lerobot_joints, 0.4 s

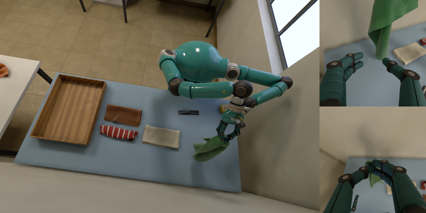R joints 136 21 -41 60 52 -106 142, 600 77 481, 69 8 -72, 9 -100 -2, 0, tips 0 -6 143, 12 6 145, -12 6 145. L joints 57 102 -25 140 -118 40 -38, 497 207 232, 74 -42 -53, -49 -87 0, 44, tips 0 31 146, 12 -30 147, -12 -30 147. Torso joints 412. Base. Camera 757 -272 1117, -38 4 -92, -13 99 10
{"right_j1.pos": 135.5, "right_j2.pos": 20.8, "right_j3.pos": -41.2, "right_j4.pos": 60.0, "right_j5.pos": 51.9, "right_j6.pos": -106.1, "right_j7.pos": 141.8, "right_grip.pos": 0, "right_thumb_x.pos": 0.0, "right_thumb_y.pos": -5.8, "right_thumb_z.pos": 143.4, "right_index_x.pos": 11.5, "right_index_y.pos": 6.4, "right_index_z.pos": 145.3, "right_middle_x.pos": -11.5, "right_middle_y.pos": 6.3, "right_middle_z.pos": 144.9, "left_j1.pos": 57.0, "left_j2.pos": 102.4, "left_j3.pos": -25.0, "left_j4.pos": 139.9, "left_j5.pos": -118.4, "left_j6.pos": 39.8, "left_j7.pos": -38.0, "left_grip.pos": 35, "left_thumb_x.pos": 0.0, "left_thumb_y.pos": 31.1, "left_thumb_z.pos": 145.6, "left_index_x.pos": 11.5, "left_index_y.pos": -29.7, "left_index_z.pos": 146.7, "left_middle_x.pos": -11.5, "left_middle_y.pos": -29.6, "left_middle_z.pos": 146.7, "t1.pos": 412.2, "forward.pos": 0.0, "left.pos": 0.0, "turn_left.pos": 0.0}

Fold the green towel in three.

{"right_j1.pos": 135.0, "right_j2.pos": 21.0, "right_j3.pos": -39.8, "right_j4.pos": 61.3, "right_j5.pos": 50.5, "right_j6.pos": -106.4, "right_j7.pos": 148.7, "right_grip.pos": 0, "right_thumb_x.pos": 0.0, "right_thumb_y.pos": 5.8, "right_thumb_z.pos": 137.3, "right_index_x.pos": 11.5, "right_index_y.pos": -3.3, "right_index_z.pos": 140.9, "right_middle_x.pos": -11.5, "right_middle_y.pos": -3.0, "right_middle_z.pos": 140.5, "left_j1.pos": 57.1, "left_j2.pos": 103.2, "left_j3.pos": -24.6, "left_j4.pos": 139.9, "left_j5.pos": -117.2, "left_j6.pos": 38.6, "left_j7.pos": -39.0, "left_grip.pos": 35, "left_thumb_x.pos": 0.0, "left_thumb_y.pos": 31.3, "left_thumb_z.pos": 145.6, "left_index_x.pos": 11.5, "left_index_y.pos": -29.9, "left_index_z.pos": 146.7, "left_middle_x.pos": -11.5, "left_middle_y.pos": -29.8, "left_middle_z.pos": 146.7, "t1.pos": 412.2, "forward.pos": 0.0, "left.pos": -0.2, "turn_left.pos": 0.0}
